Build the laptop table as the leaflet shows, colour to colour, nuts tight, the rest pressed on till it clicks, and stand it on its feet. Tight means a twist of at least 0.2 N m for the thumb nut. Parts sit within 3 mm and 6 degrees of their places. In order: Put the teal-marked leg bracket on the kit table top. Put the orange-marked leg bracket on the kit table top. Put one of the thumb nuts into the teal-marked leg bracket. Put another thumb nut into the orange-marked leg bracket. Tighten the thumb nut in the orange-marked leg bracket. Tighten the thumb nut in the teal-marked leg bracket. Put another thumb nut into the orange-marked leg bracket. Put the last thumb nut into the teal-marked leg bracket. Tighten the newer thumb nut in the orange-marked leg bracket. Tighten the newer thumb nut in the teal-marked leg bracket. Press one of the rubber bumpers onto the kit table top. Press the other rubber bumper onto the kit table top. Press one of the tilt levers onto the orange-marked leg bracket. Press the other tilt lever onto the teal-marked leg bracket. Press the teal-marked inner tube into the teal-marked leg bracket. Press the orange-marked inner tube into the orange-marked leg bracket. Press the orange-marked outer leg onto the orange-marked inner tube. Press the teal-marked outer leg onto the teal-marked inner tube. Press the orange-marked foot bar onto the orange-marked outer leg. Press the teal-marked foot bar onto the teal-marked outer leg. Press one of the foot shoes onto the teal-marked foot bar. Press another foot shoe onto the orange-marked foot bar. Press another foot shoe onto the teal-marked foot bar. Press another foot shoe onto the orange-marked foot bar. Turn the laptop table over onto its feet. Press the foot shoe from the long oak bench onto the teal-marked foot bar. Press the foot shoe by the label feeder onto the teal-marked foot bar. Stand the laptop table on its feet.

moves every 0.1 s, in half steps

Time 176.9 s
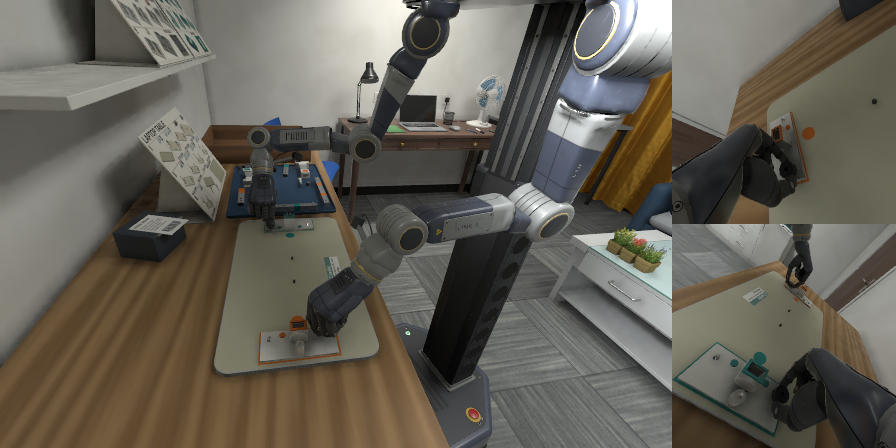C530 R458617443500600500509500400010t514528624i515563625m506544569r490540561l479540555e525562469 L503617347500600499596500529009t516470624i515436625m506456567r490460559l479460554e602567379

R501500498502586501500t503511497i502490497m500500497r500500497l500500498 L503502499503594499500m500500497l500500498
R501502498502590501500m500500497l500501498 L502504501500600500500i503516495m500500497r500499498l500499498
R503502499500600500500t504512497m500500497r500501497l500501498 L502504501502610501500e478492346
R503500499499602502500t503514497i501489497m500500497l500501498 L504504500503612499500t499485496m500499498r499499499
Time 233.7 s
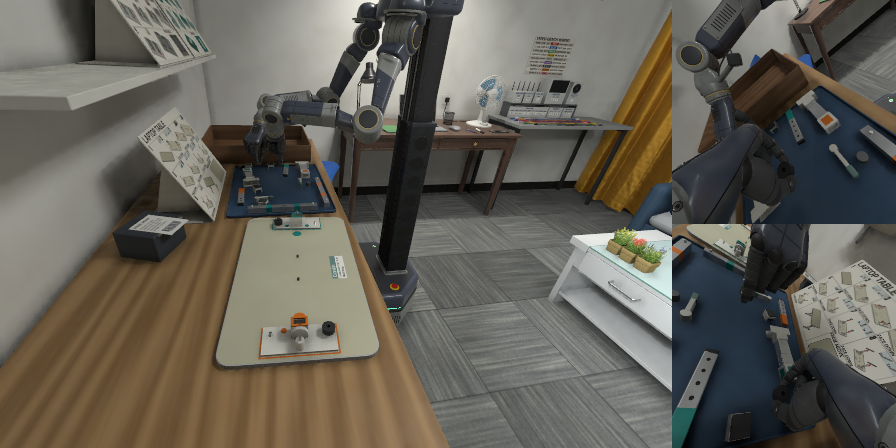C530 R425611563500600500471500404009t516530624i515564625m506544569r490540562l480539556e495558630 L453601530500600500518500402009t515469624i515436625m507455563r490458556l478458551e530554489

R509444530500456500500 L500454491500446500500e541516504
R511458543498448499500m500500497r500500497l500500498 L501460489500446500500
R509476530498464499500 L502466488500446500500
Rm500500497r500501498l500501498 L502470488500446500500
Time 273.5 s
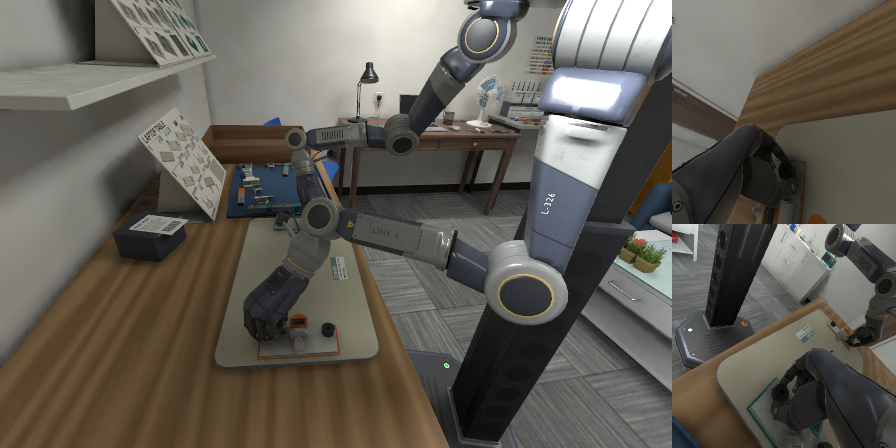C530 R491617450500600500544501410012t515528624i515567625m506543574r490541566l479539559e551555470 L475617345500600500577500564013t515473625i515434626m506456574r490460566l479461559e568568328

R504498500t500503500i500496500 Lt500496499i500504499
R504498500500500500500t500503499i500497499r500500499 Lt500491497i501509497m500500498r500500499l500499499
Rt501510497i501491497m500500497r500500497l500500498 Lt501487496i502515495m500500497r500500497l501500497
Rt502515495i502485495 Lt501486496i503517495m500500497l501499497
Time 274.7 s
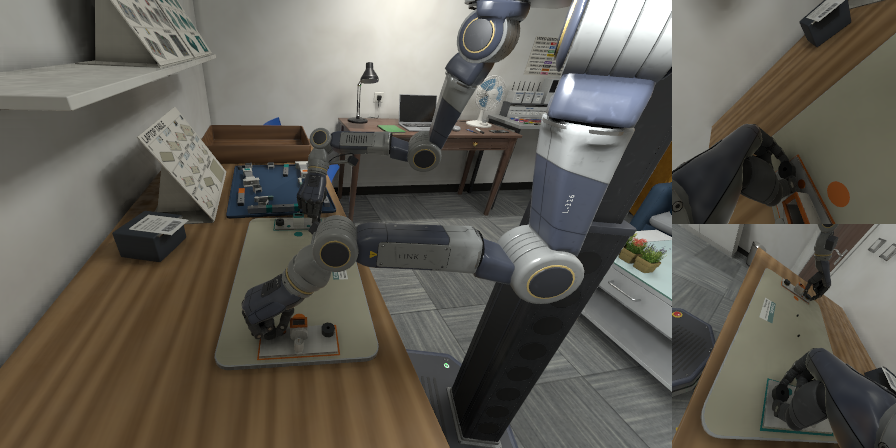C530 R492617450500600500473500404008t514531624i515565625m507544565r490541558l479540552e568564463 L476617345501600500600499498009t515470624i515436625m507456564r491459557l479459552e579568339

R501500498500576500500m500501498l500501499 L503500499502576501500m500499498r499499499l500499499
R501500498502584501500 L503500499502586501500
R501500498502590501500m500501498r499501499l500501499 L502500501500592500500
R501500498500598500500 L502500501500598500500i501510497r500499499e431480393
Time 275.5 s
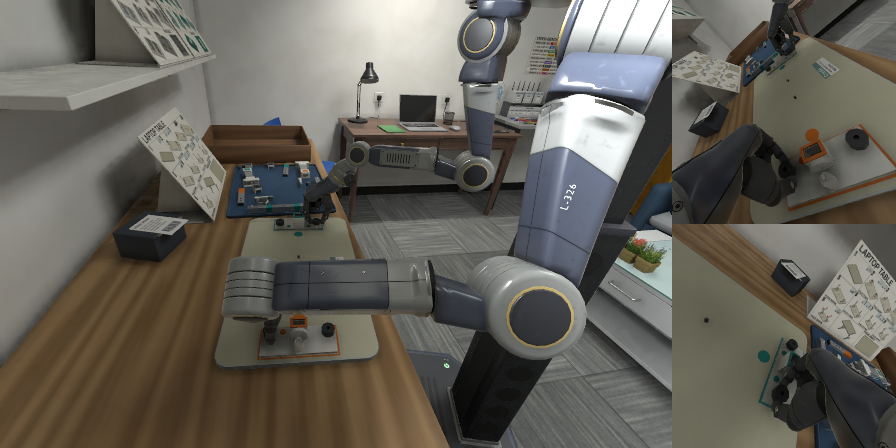C530 R492617450501600500400501499009t514530624i515564625m507545562r490542556l478541551e593568437 L476618345500600500525500403010t516470624i515436625m507455563r490458556l478458551e554560309

R502500501500574500500 L502500501500570500500
R500500500500572500500 L502500501500568500500t500488497i502513496
R500500500500564500500t502511497i502491497r500501500 L502498501500558500500t500492498i501509498
R502500501502536501500t501503500i500498500r500501500 L502498501500532500500t500498500i500502500
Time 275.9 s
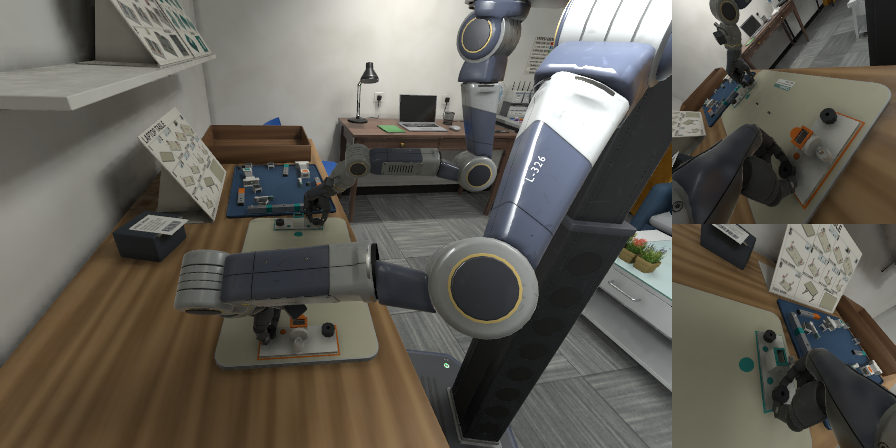C530 R492617450500600499413501550009t513530624i515564625m507545562r490542556l478541551e594568437 L476617345500600500475500403010t516470624i515436625m507455563r490457556l478458551e538552307

Rt501499500i500501500r500499500 Lt500501500i500499500
Rt501499500i499503500r500499500 Lt499502500i500498500
R502500501t501497500i500504500 L502500501t499503500i500496500
Lt500503500
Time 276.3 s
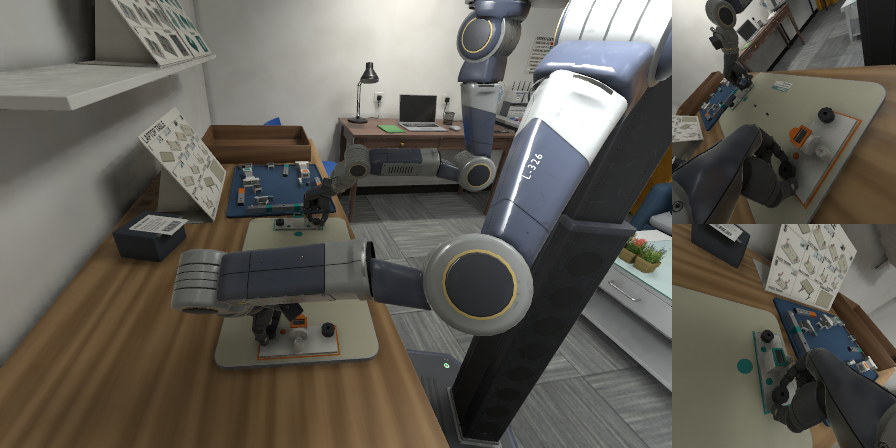C530 R492617450500600500416500554013t514527624i515567625m507545562r490542556l478541551e593568437 L476617345500600500471500404014t516473624i515433626m507455563r490457556l478458551e537551307

Ri500501500 Lm500501502r500501502l500501501
Rt501499500i500501500m500499504r500499502l500499502 Lt500502500i500499500m500501506r500502504l500501504
Rt501499500m500498507r500499506l500498505 Lr500503504l500501503
Ri500501500m500498507l500499504 Lt499501500r500501505l501501505
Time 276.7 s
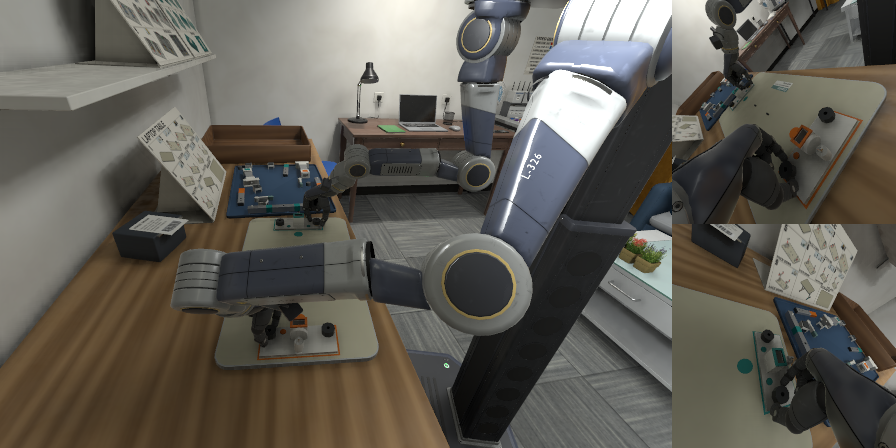C530 R492617450500600500416500554015t515525624i515569625m507543568r490540560l478539554e593568438 L476618345500600500472500404017t516475624i515430626m507456568r490460560l478460554e537551307

R503498499498492499500t501499500i500501500m499500506 L502498501500490500500m500500502l500500503
R503494499498462499500t500499500m500500502r500500502l501500502 L502494501500462500500m500500502r500500502l500500503
R503490502500436500500m500500502r500500502 L504490500500438500500m500500502r500500502e567532494
R503488504502428501500m500500502r500500502 L504488500500428500500m500500502r500500502
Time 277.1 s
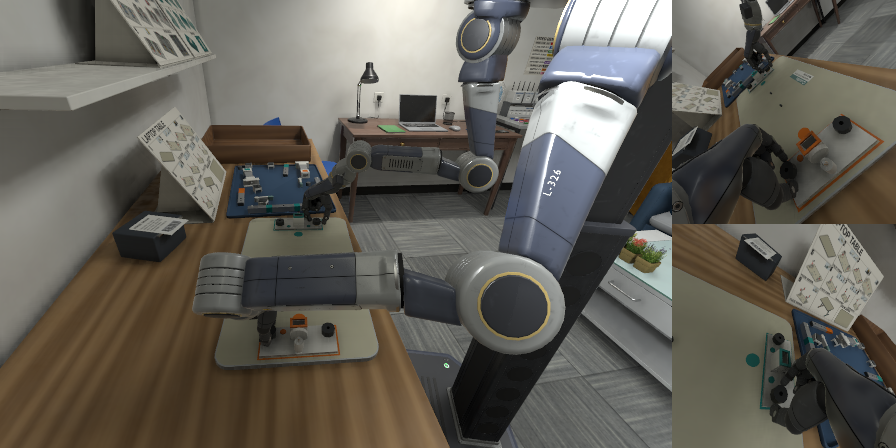C530 R492617450501600500404501530016t515524624i515569625m507543571r490540563l479539557e595567435 L476617345501600500498500400017t515476624i515430626m507456570r490460563l478460558e546555306

R502488501499422502500r500500502l500500502 L502488501500424500500m500500502r500500502l501500501
R499490502500420500500m500501502r500500502 L501490503500422500500m499500502r500500502
R499492502500414500500l500500502 L501492503499416502500m499500502
R500496500500400500500 L501496503499404502500m500500502l500501501
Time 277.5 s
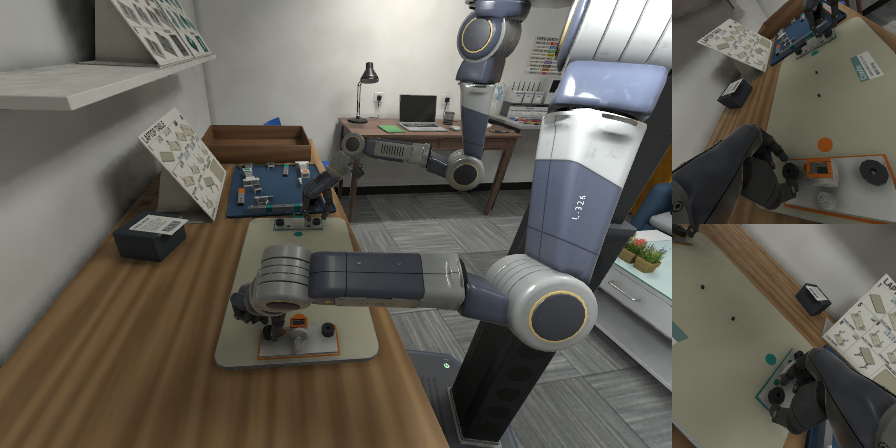C530 R492614450501600501405501469017t515524624i515569625m507543573r490540566l478539559e589568440 L476615345500600500556500417017t515476624i515430626m506457572r490460565l479460559e564564316

R502498501500394500500 L501496503500398500500m500500502
R503500502498398499500 L502498501498400499500
R503500502498404499500 L502500501498408499500
R502502501498414499500 L502502501500418500500
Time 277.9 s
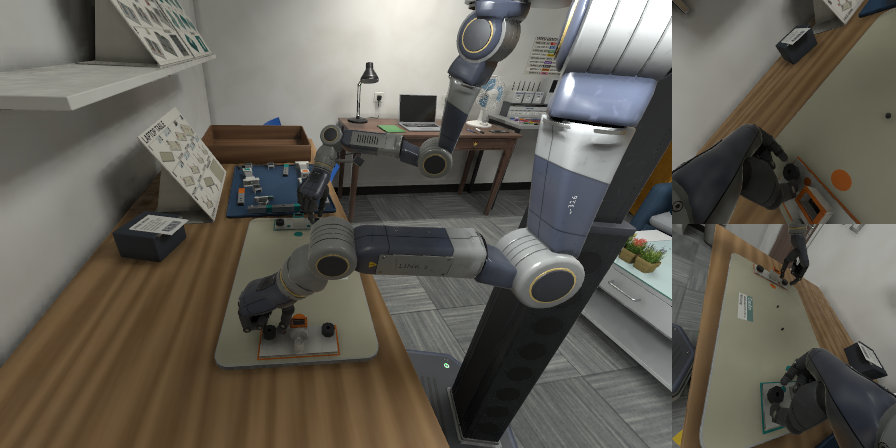C530 R492614450499600501455500411017t515524624i515570625m507543574r490540566l478539559e575567457 L476614345500600501598500479017t515476624i515430626m506457574r490460566l478461559e578568337

R503504499499424497500e435472564 L503506499498426499500
R503504499501428498500 L503508502498428499500
R504508500500428500500 L503510502498428499500
R503510499500428500500 L503512499498430499500t500501500
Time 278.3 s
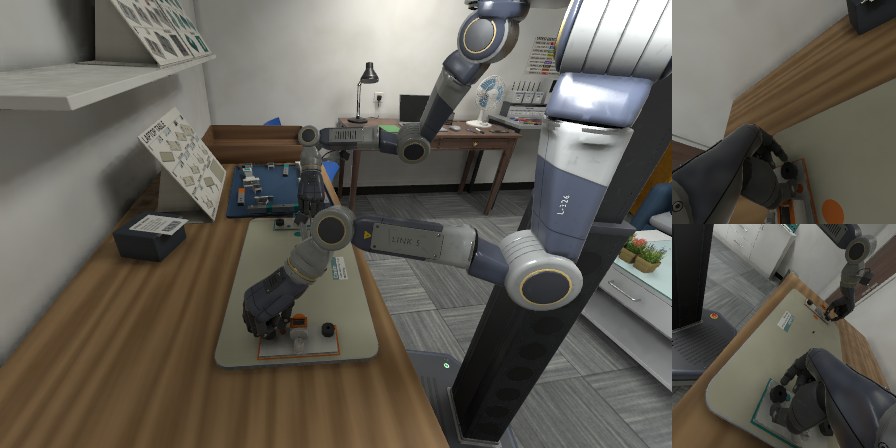C530 R492616450500600500518500402017t515524624i515570625m507543574r490540566l478539559e560560468 L476616345500600501591499541016t515474624i515430626m506457574r490460566l478461559e577568336

R502510501500430500500 L503512499498432499500
R502504501500454500500 L501506498499452502500t500502500
R503500499500484500500
hold
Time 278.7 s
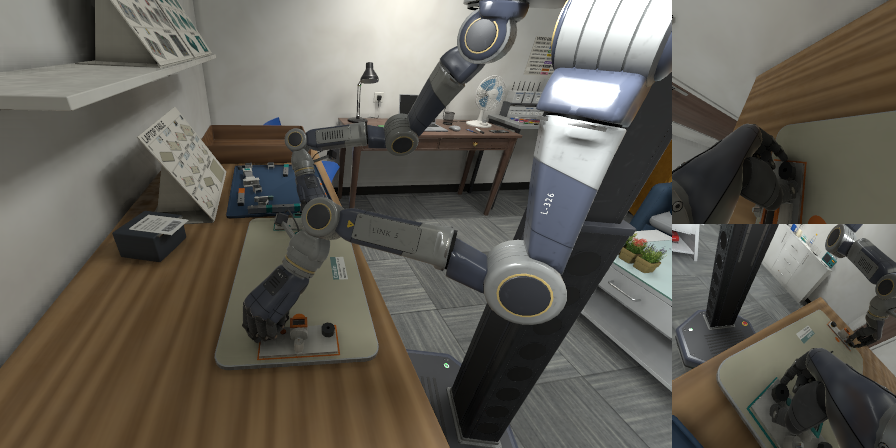C530 R492617450500600500544500410017t515524624i515570625m507543574r490540566l478539559e551555470 L475617345500600500576500565018t515476624i515430626m506457574r490460566l478461559e568568328

R504498500500500500500 L504498500
hold
hold
hold
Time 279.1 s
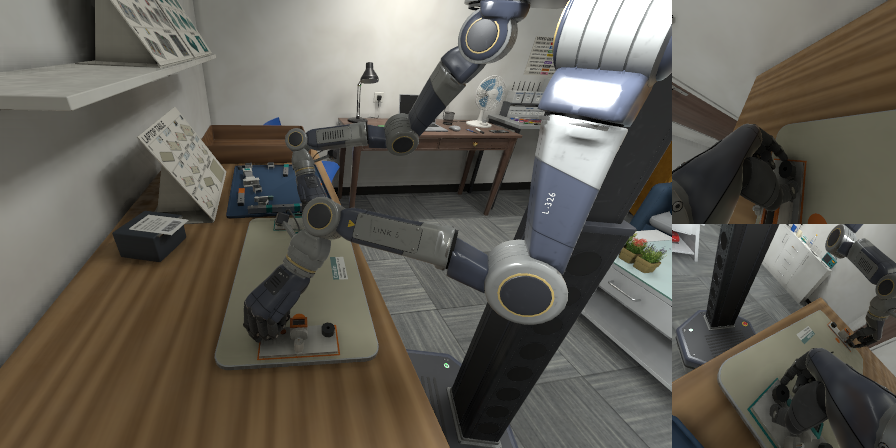C530 R492617450500600500544500410017t515524624i515570625m507543574r490540566l478539559e551555471 L476617345500600500576500565018t515476624i515430626m506457574r490460566l478461559e568568328

hold
R504500497 L501500498
R505500496500502500500t500504500i500497500 L500500496t500496500i500506500
Lt500495500
